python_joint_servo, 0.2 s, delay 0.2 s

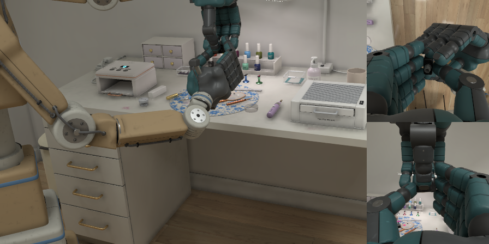R joints 24 0 60 134 -53 -39, 676 -18 301, 59 67 45, 72 -69 6, 31, tips 0 -33 180, 43 23 184, 14 23 184, -14 23 184, -43 23 184. L joints 76 0 40 22 -108 74, 677 -3 332, -2 -15 -99, -66 -74 13, 13, tips 0 22 180, 43 -17 183, 14 -17 183, -14 -17 183, -43 -17 183. Torso joints 582. Camera 142 -1369 719, 26 88 -40, 94 -32 -9
right.servo_j([0.420, 0.003, 1.041, 2.334, -0.931, -0.679])
right.gripper.move(0.031)
right.move_thumb(0.000, -0.033, 0.180)
right.move_index(0.043, 0.023, 0.184)
right.move_middle(0.014, 0.023, 0.184)
right.move_ring(-0.014, 0.023, 0.184)
right.move_little(-0.043, 0.023, 0.184)
left.servo_j([1.331, -0.004, 0.704, 0.383, -1.890, 1.287])
left.gripper.move(0.013)
left.move_thumb(0.000, 0.022, 0.180)
left.move_index(0.043, -0.017, 0.183)
left.move_middle(0.014, -0.017, 0.183)
left.move_ring(-0.014, -0.017, 0.183)
left.move_little(-0.043, -0.017, 0.183)
torso.move(0.582)

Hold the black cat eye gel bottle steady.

right.servo_j([0.419, 0.003, 1.042, 2.331, -0.933, -0.682])
right.gripper.move(0.016)
right.move_thumb(0.000, -0.018, 0.175)
right.move_index(0.043, 0.015, 0.181)
right.move_middle(0.014, 0.016, 0.181)
right.move_ring(-0.014, 0.015, 0.181)
right.move_little(-0.043, 0.015, 0.181)
left.servo_j([1.335, -0.004, 0.698, 0.383, -1.886, 1.288])
left.gripper.move(0.020)
left.move_thumb(0.000, 0.026, 0.180)
left.move_index(0.043, -0.021, 0.183)
left.move_middle(0.014, -0.021, 0.183)
left.move_ring(-0.014, -0.021, 0.183)
left.move_little(-0.043, -0.021, 0.183)
